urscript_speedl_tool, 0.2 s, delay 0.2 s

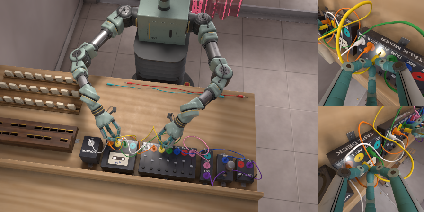R -197 1401 613, 47 67 -58, 37 -74 -56, 5, tips 0 -16 147, 7 2 143, -8 2 143. L 37 1405 584, -50 79 -37, 58 61 54, 8, tips 0 19 147, 8 -1 143, -8 -1 143. Base. Camera 1511, 1 87 50, 100 -1 0

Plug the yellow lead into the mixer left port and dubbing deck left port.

speedl(in_tool([-0.001, -0.018, 0.018, 0.02, 0.00, 0.00]), a=5) # right
rq_move(255) # right
set_thumb([0.000, 0.000, 0.000]) # right
set_index([0.000, 0.000, 0.000]) # right
set_middle([0.000, 0.000, 0.000]) # right
speedl(in_tool([0.000, 0.000, 0.000, 0.00, 0.00, 0.00]), a=5) # left
rq_move(255) # left
set_thumb([0.000, 0.000, 0.000]) # left
set_index([0.000, 0.000, 0.000]) # left
set_middle([0.000, 0.000, 0.000]) # left
set_base([0.000, 0.000, 0.00])
